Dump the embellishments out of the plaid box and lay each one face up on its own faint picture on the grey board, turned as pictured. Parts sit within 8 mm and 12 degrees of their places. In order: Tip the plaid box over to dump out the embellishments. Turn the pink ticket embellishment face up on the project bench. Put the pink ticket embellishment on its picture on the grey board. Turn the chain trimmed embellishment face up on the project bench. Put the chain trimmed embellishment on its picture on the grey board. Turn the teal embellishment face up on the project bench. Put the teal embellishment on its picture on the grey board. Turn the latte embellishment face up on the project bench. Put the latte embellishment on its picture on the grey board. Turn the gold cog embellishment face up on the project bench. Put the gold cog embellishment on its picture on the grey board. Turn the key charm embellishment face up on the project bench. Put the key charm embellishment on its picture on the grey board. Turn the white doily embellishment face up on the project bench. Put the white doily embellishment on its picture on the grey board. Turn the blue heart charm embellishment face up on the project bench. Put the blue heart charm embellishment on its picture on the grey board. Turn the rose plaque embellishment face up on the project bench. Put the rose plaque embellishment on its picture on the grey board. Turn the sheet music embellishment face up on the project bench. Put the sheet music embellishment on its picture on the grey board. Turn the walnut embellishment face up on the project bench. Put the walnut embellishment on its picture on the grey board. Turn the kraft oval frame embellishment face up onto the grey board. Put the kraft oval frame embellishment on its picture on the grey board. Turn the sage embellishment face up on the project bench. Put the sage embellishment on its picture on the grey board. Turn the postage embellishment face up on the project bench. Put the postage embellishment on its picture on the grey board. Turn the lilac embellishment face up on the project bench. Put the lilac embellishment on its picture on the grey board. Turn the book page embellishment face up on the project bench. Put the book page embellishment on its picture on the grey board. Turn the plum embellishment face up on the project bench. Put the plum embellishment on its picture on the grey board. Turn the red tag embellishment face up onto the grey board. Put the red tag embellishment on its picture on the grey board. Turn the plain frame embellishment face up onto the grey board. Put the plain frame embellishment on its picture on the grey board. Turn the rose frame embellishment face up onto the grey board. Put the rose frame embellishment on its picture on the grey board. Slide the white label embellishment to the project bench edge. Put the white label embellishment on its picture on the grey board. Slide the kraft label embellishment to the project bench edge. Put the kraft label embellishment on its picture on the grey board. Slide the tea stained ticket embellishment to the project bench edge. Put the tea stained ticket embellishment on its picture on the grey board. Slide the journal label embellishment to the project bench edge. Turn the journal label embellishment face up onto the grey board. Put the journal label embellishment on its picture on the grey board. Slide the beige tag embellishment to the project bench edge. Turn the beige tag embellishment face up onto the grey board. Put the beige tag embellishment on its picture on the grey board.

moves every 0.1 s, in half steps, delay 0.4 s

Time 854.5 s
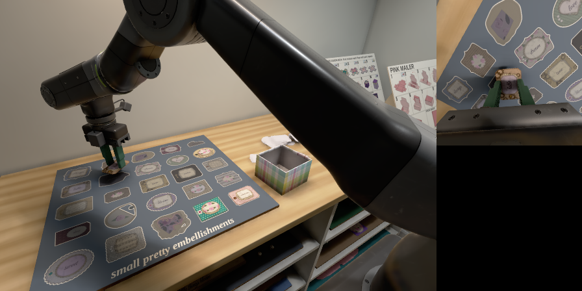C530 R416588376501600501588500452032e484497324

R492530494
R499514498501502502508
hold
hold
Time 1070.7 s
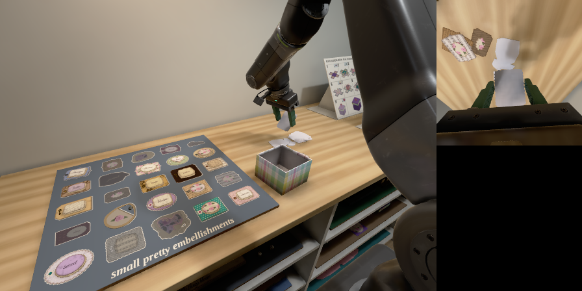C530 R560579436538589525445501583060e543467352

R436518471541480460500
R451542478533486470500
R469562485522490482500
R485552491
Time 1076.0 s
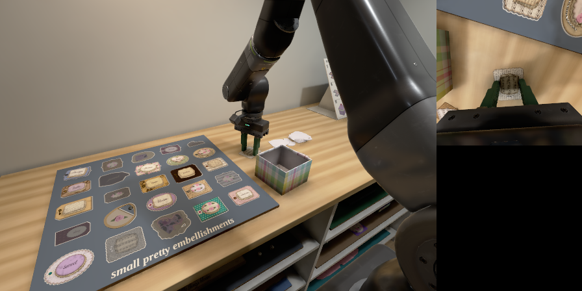C530 R526600416500600500424500565039e533472354

R499496498
R499486498
R501476498
R501472498
R501476498
R500488500
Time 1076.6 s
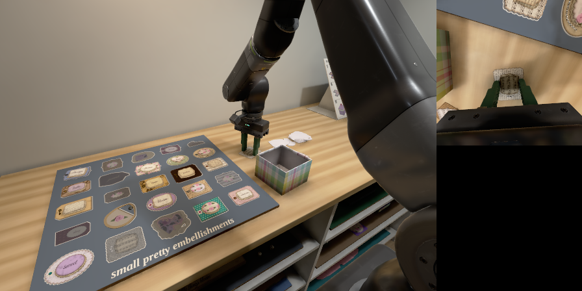C530 R526599416500600500424500565038e534472354

hold
hold
hold
hold
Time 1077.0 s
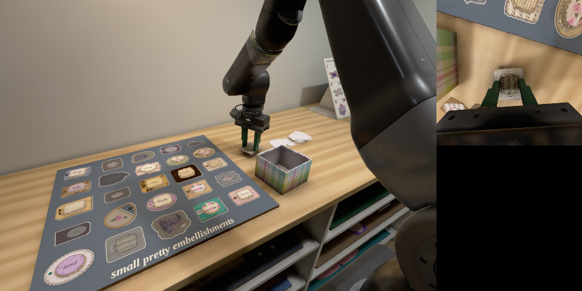C530 R526594416500600500424500565038e534469352

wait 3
R495490489500510500500
R484480477500524500500
R463476454500546500500
R447480431500570500500
R432486417500588500500
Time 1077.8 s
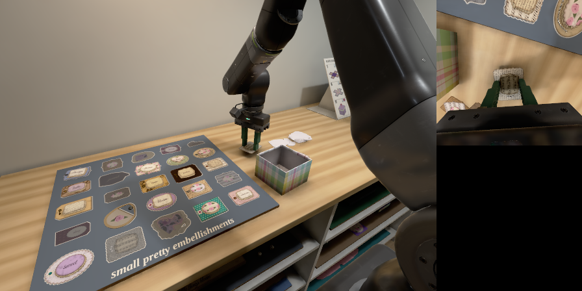C530 R526594416500600500425500566038e534469351

R426492410500596500500
R426494408500598500500
R425496406500600500500
R425496406500602500500
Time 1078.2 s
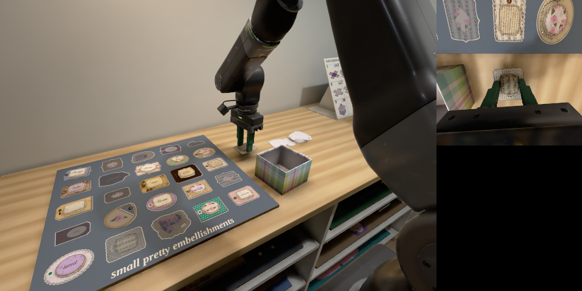C530 R517590404500600500459500591038e529463341

R426496408500600500500
R426496408499600502500
R426498408499600502500
R426498408500600500500
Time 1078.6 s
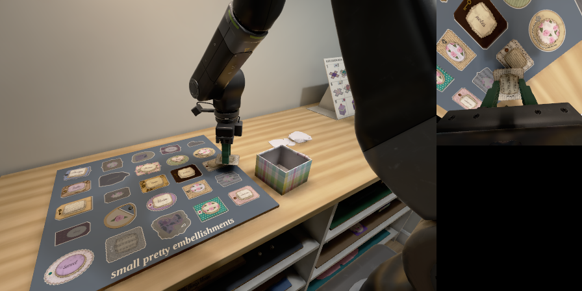C530 R500589384501600500533499594038e521458328

R426496408500600500500
R426496408499600502500
R428496408499600502500
R426498408501602502500
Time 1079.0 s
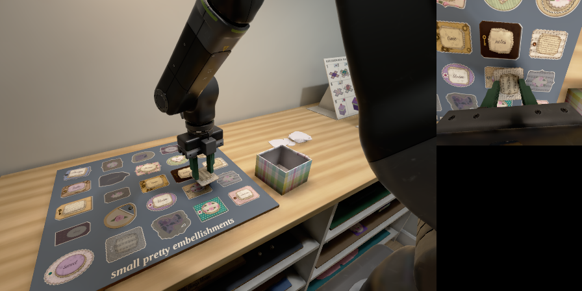C530 R483589363501600500589499545038e514456316

R426502410501600502500
R429510413498596501500
R438518421498588501500
R459532447499560502500
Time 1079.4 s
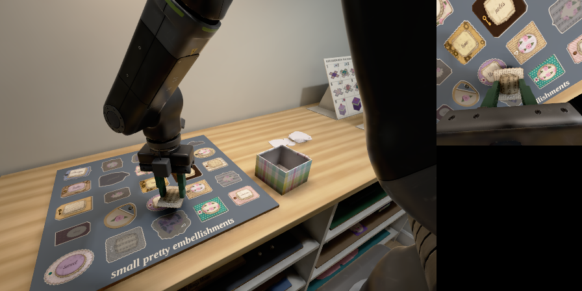C530 R469588345501600500598500480038e509455307

R480538472501530502500
R494530491500512500500
R499516498498504501508
R502506501499500502500
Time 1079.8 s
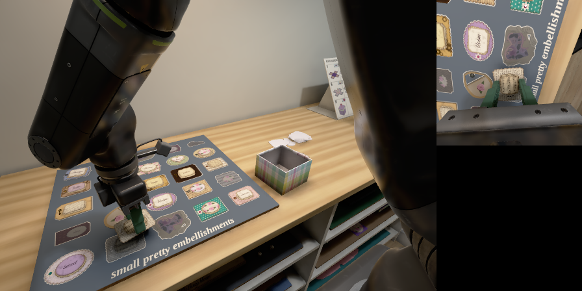C530 R451592325501600500556500417038e498460295

hold
hold
hold
hold
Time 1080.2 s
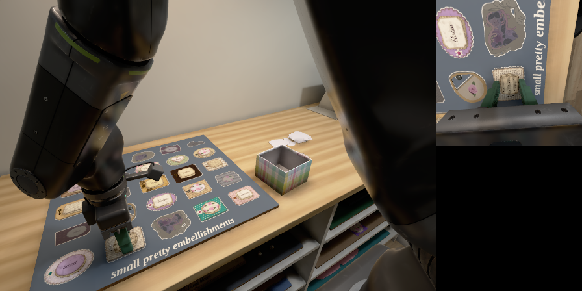C530 R450597322500600500548499412038e495463296

hold
hold
hold
hold
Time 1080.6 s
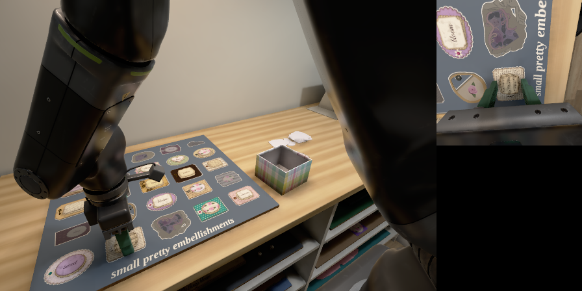C530 R450598323500600500548500412046e495462296

R504498501
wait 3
R502480501
R507458504502496499500
R521430517501488498500
R540412535501476496521
R563418558505462495500
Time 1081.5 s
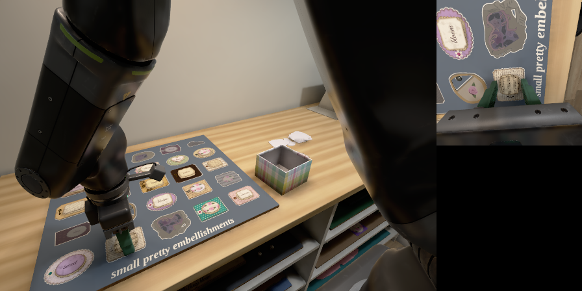C530 R450598323500600500548500412046e495462296

R582440575507450494500
R591466583508444492500
R596484588510440491500
R598494590511438493500
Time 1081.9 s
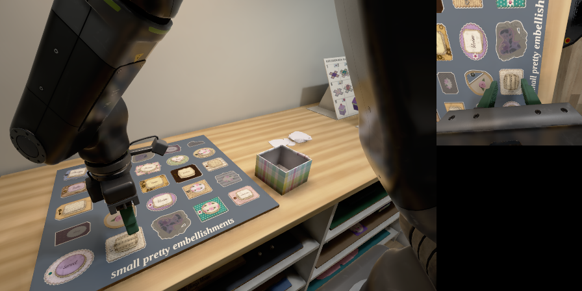C530 R454583327502600501557500418046e506455296

R598498590511438495500
R598500590512440497500
R598500590512440499500
R598500590514438498500
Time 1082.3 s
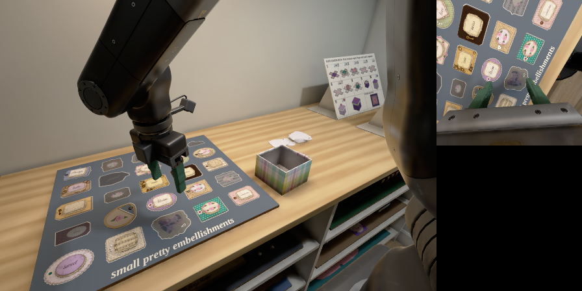C530 R476574348505599509588500453067e521448302

R597500590515440500500
R592500587513442501500
R591500583511444501500
R586500581511446503500
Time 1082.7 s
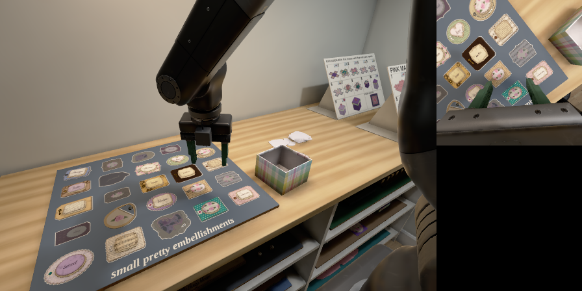C530 R498574368500598518600501498067e532445309

R580500576509450504500
R577500573509450504500
R580500574510450506500
R582498575508448506500
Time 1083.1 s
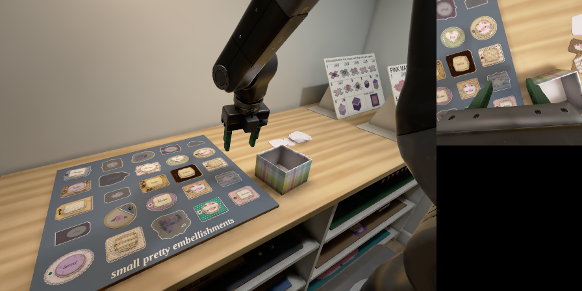C530 R516574384490597524593501537067e539446315

R588498580508444506500
R591500585506440509500
R594502587505440509500
R596504588505440511500
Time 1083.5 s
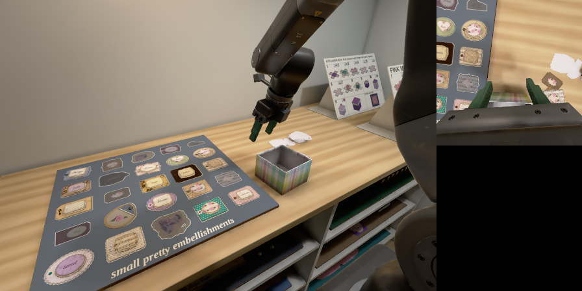C530 R536574403475594523569501572067e552450330

R595516584505440511500
R590530582503442510500
R574554569502450508500
R558572553502462508500
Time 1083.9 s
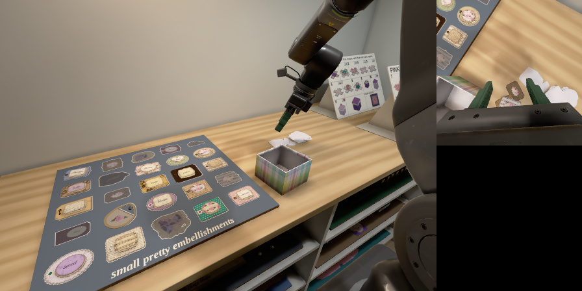C530 R553575420461591514536501593067e562458344

R533566531501478504500
R511548511
R500522500502498499500
hold
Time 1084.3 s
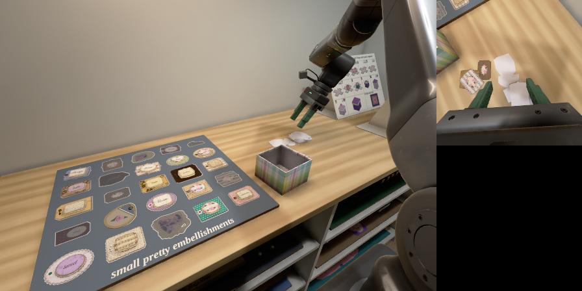C530 R573582439452588496493501600067e576481366

R499498498
hold
hold
hold
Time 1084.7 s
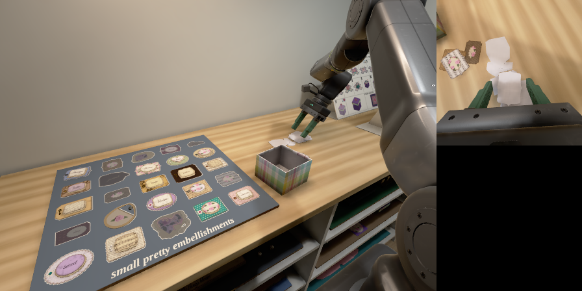C530 R578594443451587491482500598067e579493373

R497496497
hold
R497498497
hold
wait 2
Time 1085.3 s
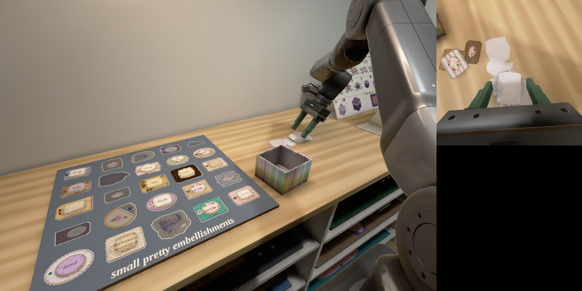C530 R577593443451587491483500598067e579493373

R499510496
R499520496
R499520498
R500510500
R499504498
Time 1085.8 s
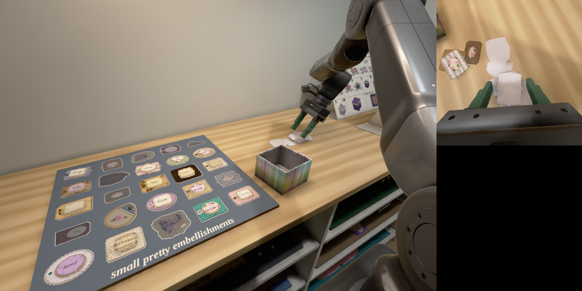C530 R577594443451587491483500598067e579493373

hold
hold
hold
hold
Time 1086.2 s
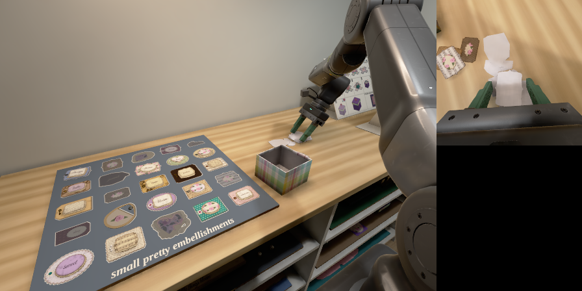C530 R577598443451587491483500598067e579495374

R499498498500500500497
hold
hold
hold
R499498496500500500497
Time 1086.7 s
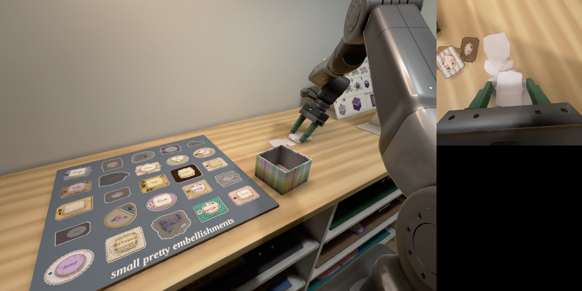C530 R577598443451587491483500598067e579495374

hold
R499498498500500500497
hold
R499498498502500499497
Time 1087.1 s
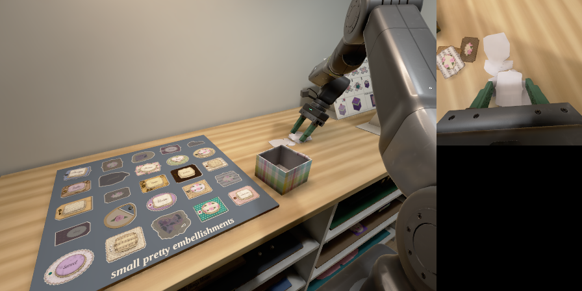C530 R577598443451587491483500598061e579495374

hold
R499498496500500500500
R499498498
R495496495
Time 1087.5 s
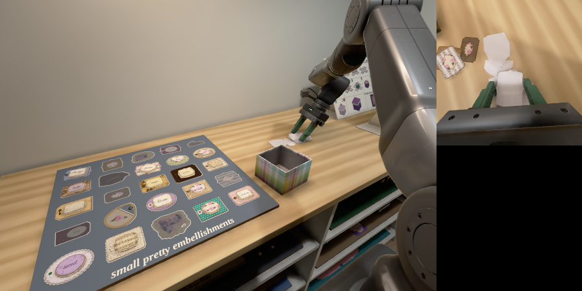C530 R577598443451587491483500598057e579495374

R488492485
R483480482
R486466485
R489470490
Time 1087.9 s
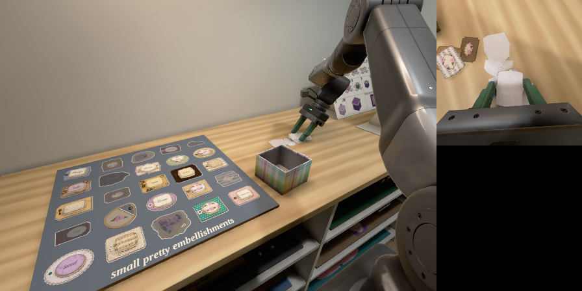C530 R577598443451587491483500598057e579495374

R495484495
hold
hold
hold
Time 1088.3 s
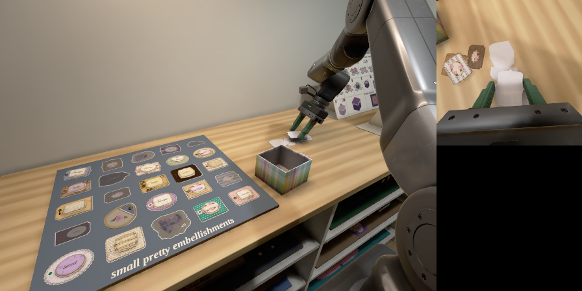C530 R574593440451587491483500598057e577489371

R493486498502498493500
R482472496504494484500
R462468496508488467500
R445474496510482452500
R435478499514478444500
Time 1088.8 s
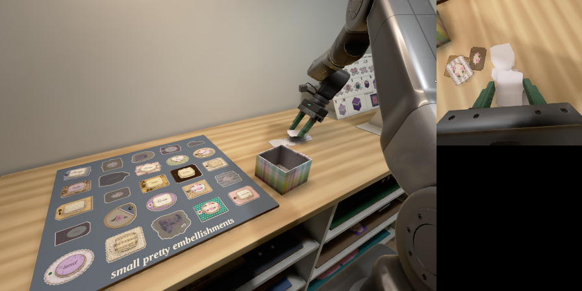C530 R574592440451587491482500598057e576488371

R437484498518478443500
R437488496522478444500
R437492496524478444500
R435494497525478446500
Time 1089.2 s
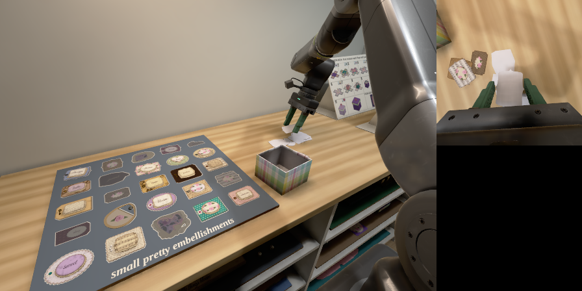C530 R564586440478597493472500596057e559478365

R435494499527476447500
R437494498530476449500
R437496498532478450500
R438498500535478451500
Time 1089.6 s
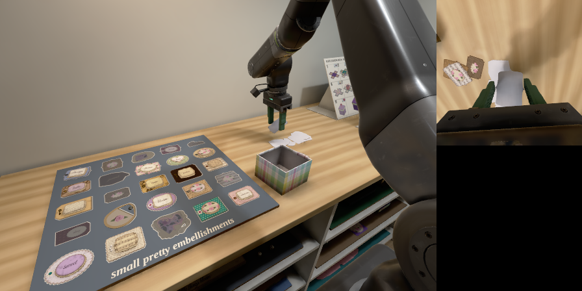C530 R552584439516598507458500591057e544474359

R438500500537478453500
R438504500540478456500
R440510499541476458500
R448524499536480465500
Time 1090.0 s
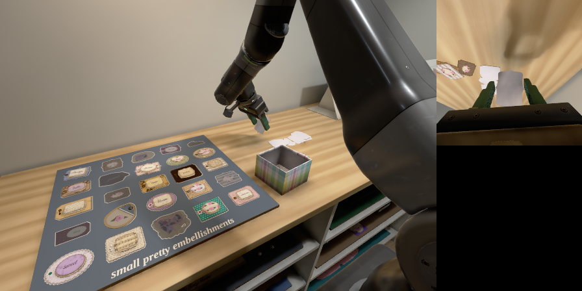C530 R538584439549581533443501582057e528475354

R461538500529486476500
R479534497515492488500
R490524494505496495516
hold
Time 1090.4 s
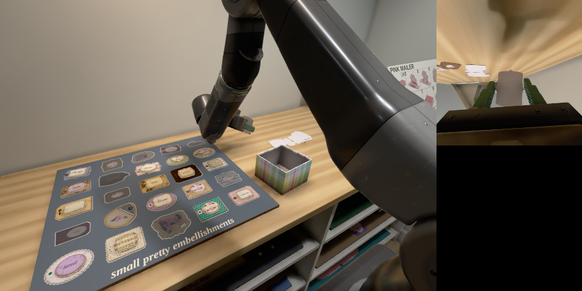C530 R522586439563543565428500570057e512489357

hold
hold
hold
hold
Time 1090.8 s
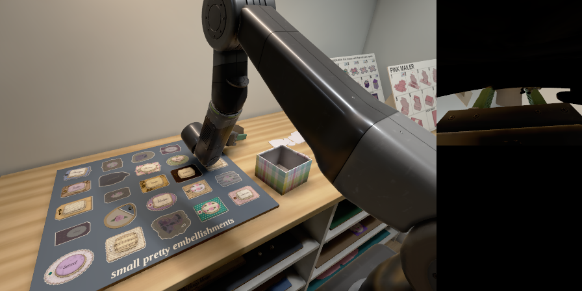C530 R517593438563530572425500566057e508497359

R501498498499502502500
R501492498489502511500
R501484498477500521497
R500486494465498530496
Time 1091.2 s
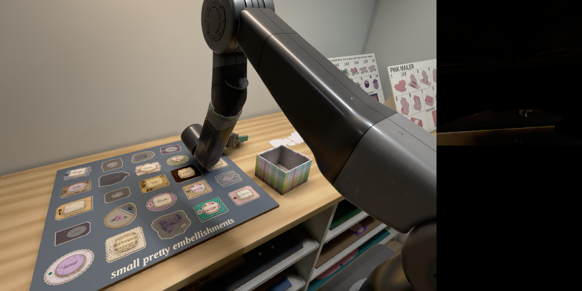C530 R517593438563530572425500566073e508497359

R493494489455496539500
R490502486451494542500
R490506486451492540497
R491506488451490540500
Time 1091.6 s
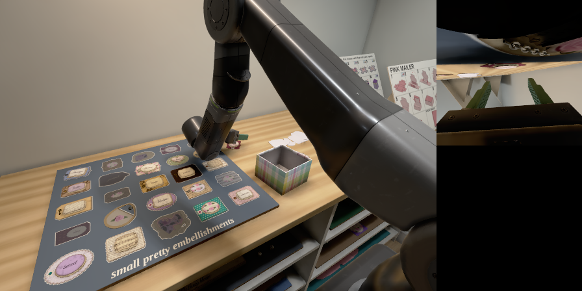C530 R518591438560542568425500566073e510491357

R491508488450490538497
R493510488450486536500
R490510486449484534497
R491508488454486531500
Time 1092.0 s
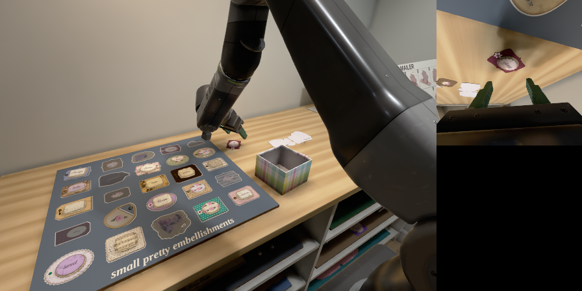C530 R516591436539578548422501563066e518478352

R491506490465488524497
R495504491478492512500
R498500494493496504497
hold
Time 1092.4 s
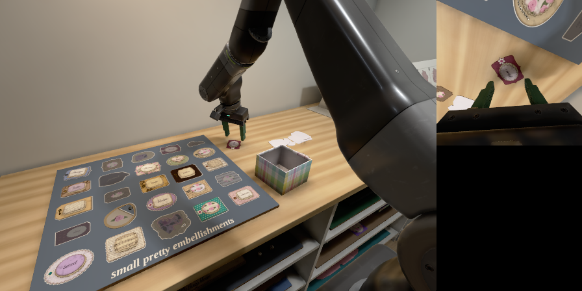C530 R514594434508599513415500553060e526479357

R501498498500500500497
R501500498500498500500
R501504498500484500500
R499506498500468500500
